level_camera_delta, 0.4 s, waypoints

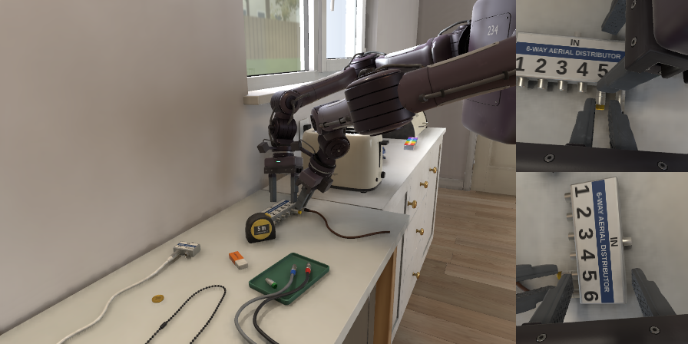R 55 381 992, -5 94 -33, -78 17 60, 63. L 104 382 948, -37 88 28, 61 0 79, 14. Base. Camera 422, -1 29 96, 100 5 0

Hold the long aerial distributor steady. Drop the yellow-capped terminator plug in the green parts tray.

R502515498500500500460 L496519502 B500500500
